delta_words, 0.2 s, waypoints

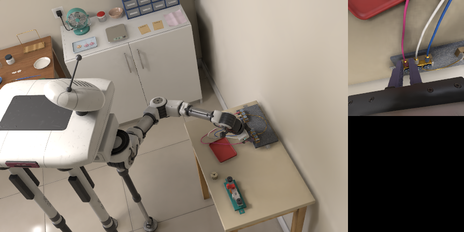R 137 1581 1189, 48 87 14, -27 -1 96, 14. Base. Camera 1623, -12 75 66, 99 16 0

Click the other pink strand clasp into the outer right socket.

R left 3 up 6 tipaway 0 open 9 B500500500
